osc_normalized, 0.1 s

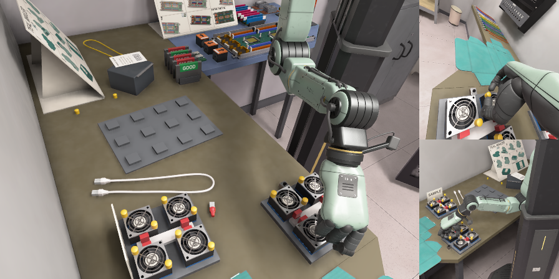R -62 519 49, 0 0 -100, -4 100 0, 10, tips 22 35 128, 24 75 131, 8 54 77, -13 52 68. Base. Camera 166 867 594, 9 -72 -69, -98 -18 5

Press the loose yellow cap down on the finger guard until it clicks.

[0.000, 0.000, 0.000, 0.000, 0.000, 0.000, 0.85, 0.000, 0.000, 0.000, 0.000, 0.000, 0.000, 0.000, 0.000, 0.000, 0.000, -0.003, 0.010, 0.000, 0.000, 0.000]
